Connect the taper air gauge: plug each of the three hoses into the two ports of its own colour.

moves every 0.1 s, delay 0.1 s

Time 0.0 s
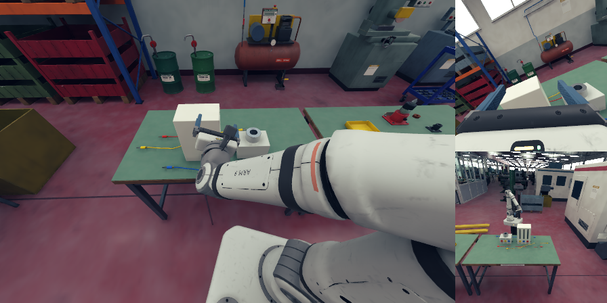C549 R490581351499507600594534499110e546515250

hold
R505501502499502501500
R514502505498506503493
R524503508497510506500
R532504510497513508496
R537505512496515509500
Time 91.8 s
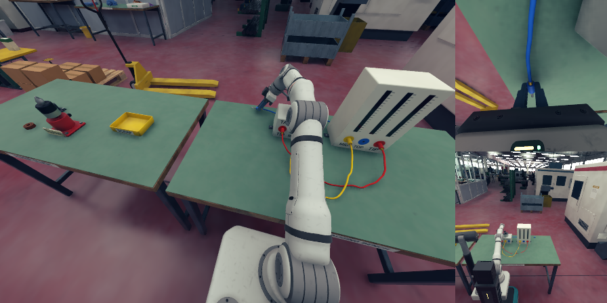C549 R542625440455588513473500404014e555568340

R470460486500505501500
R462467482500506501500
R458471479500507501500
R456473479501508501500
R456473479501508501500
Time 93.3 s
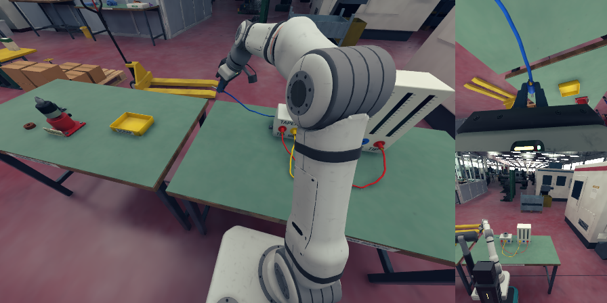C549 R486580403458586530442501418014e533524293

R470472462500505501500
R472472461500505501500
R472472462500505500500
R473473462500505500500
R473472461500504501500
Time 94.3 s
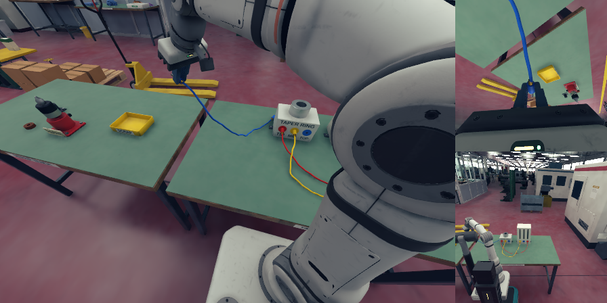C549 R458552363462584538429500430014e534516265

R476475463500504501500
R479477467500504501500
R482481473500503500500
R486485479500502500500
R490489485
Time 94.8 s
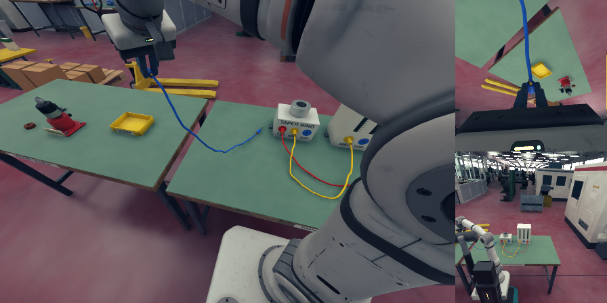C549 R447540347465584541424500435014e534515261

R495494492500501501500
hold
R500500500500500500500
hold
hold
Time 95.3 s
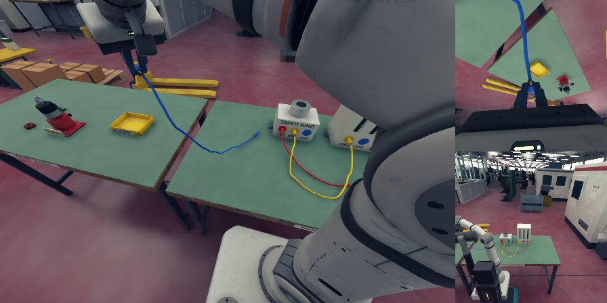C549 R445538344465584542423500436014e533515261

hold
hold
hold
hold
R510504503500502500500
R522509507499503500500
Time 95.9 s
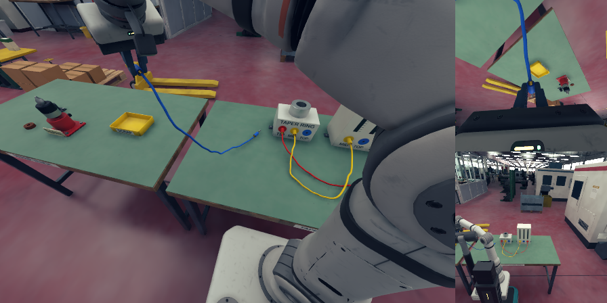C549 R445538344465584542423500436014e534515260

R536515511499505500500
R543518513499506499500
R548520514500507499500
R550521515500507499500
R551522515499507499500
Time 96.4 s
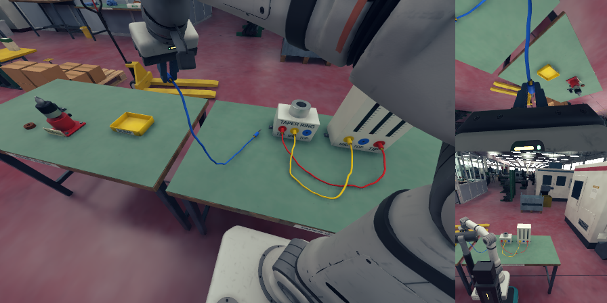C549 R465547350469584544418499443014e543515253

R551521516499507499500
R550521515499508500500
R550521515500508499500
R550521515500507499500
R551521516499507499500
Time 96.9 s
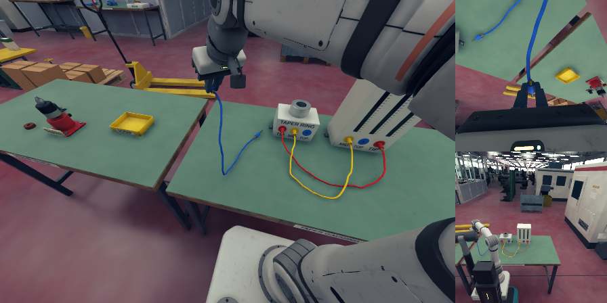C549 R491558358475585547411499454014e546515246

R551521516499507499500
R550522515499508499500
R550522515500508499500
R550521515500507499500
R551521515499507499500
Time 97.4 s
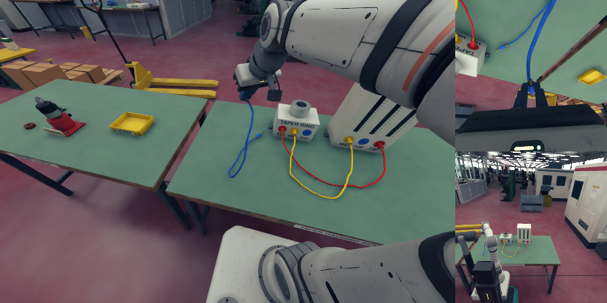C549 R517569366481586548406499466014e544515246

R551521515499507500500
R551521513499508499500
R552521511500508499500
R552520507499508499500
R553520504499507499500
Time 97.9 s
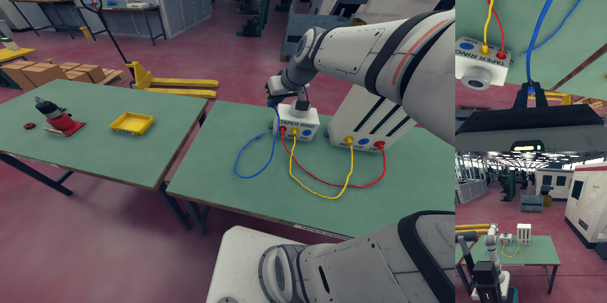C549 R543580372488586549402499478014e543515252

R553519501499507499500
R554519498500508499500
R554518494499508499500
R553517491499508499500
R553516488499507499500
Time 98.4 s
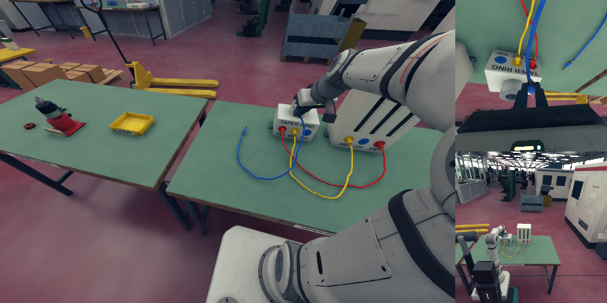C549 R571590371495587549400499491014e545515258

R552516485499507500500
R552515482499507500500
R551514480499508499500
R550514478499508499500
R550513477500507499500
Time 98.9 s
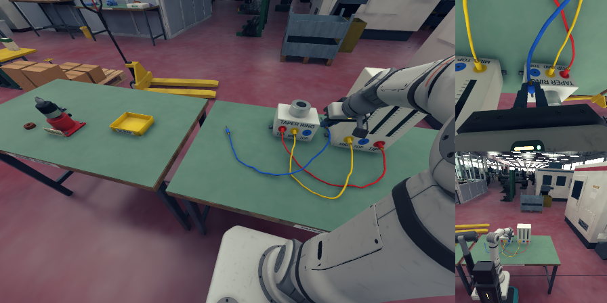C549 R598598363501588548400499504014e549515261

R551513477499507499500
R550514477499507499500
R550513478499507499500
R550513478499507500500
R550514479499507500500
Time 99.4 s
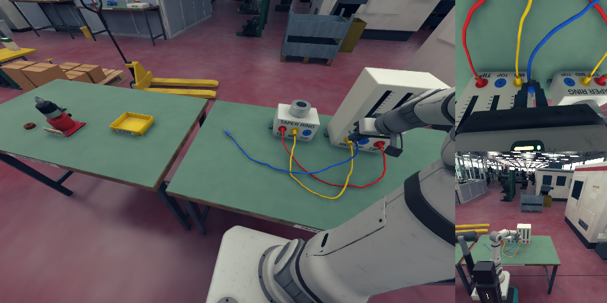C549 R624605351508588547401500516014e558516265

R546517482499506499500
R535521493499505499500
R523526504
R512524511
R506518511
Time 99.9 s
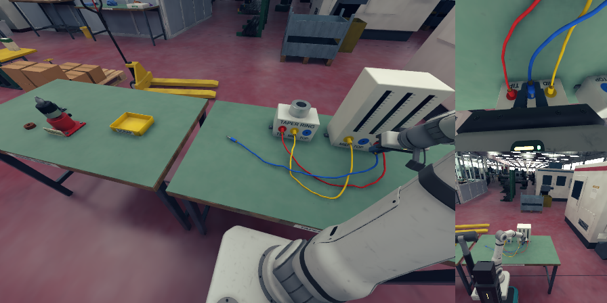C549 R642616347511589545403500524014e569520272

R501509507
hold
hold
hold
hold
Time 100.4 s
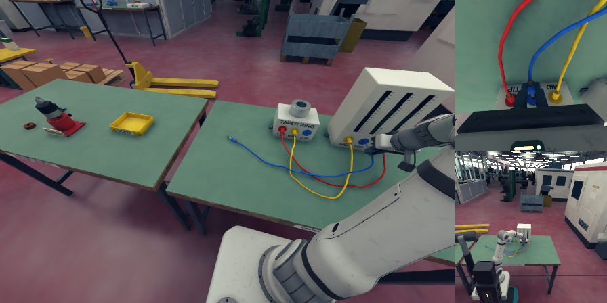C549 R643619349512588545403501524014e571521274

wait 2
R501502504
R501503508500501500500
R502503510
R502500509
R503499508
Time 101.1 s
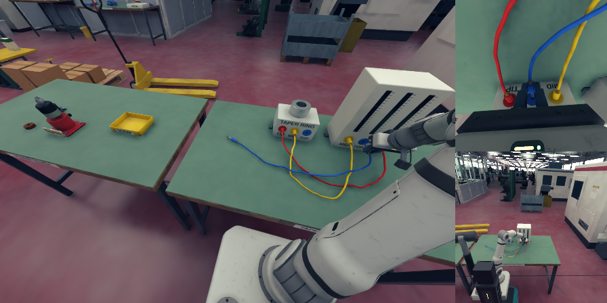C549 R643620353512589545403501525014e573522276

R503499509
R503500510
R503500510
R504499511
R504499510
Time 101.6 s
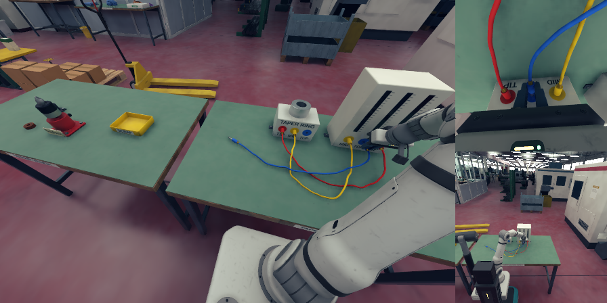C549 R644620357511589544403500525014e575523279

R504499513
R505500515
R505499515
R506499518
R506499519
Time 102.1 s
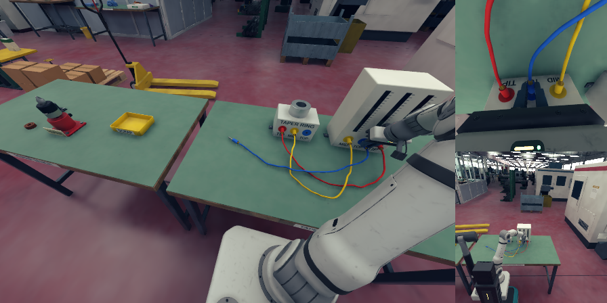C549 R645620361510590542403500525014e577525282

R506499518
hold
hold
hold
hold
R505499514
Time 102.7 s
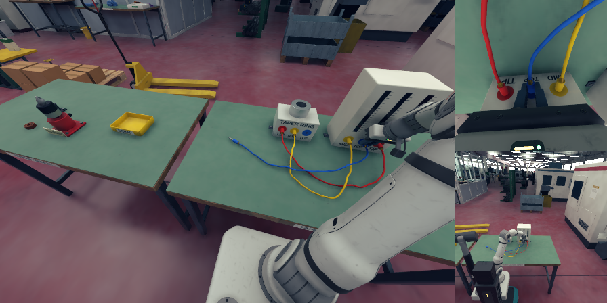C549 R646620362511590542403500524014e577525283

R506499516
R506499516
hold
hold
hold
R504499510
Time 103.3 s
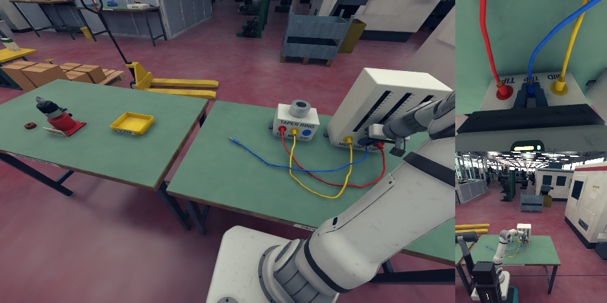C549 R646620363510590542403500524014e578526284

R503499506
R502499502
R501499498
hold
hold
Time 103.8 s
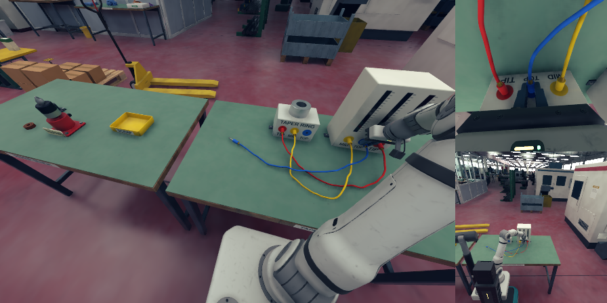C549 R645620362511589545403500525014e576525281

R500499499500500500500
hold
hold
hold
R500500500
hold
hold
hold
R500500500500500500518
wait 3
